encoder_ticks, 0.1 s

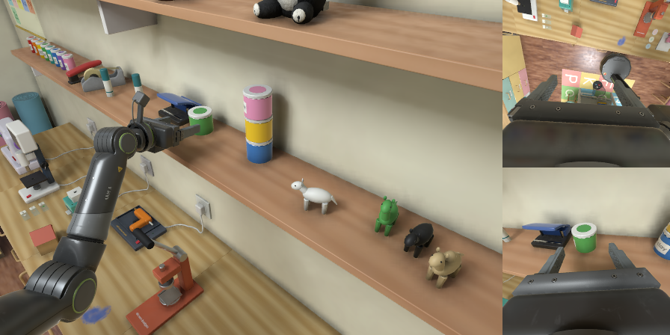R joints 61 -15 70 -17 -54 14, 793 48 622, 95 19 -26, 19 -98 0, 85. L joints -5 136 72 136 -98 -14, 395 565 770, 0 0 -100, 0 -100 0, 110. Torso joints 916. Camera 320 -597 1034, 62 53 -58, 64 -77 -3
2746,1875,2840,1850,1430,2203,85,1987,3598,2864,3595,934,1889,110,916

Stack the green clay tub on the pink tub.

2744,1869,2833,1842,1442,2205,85,1987,3599,2864,3595,934,1889,110,916
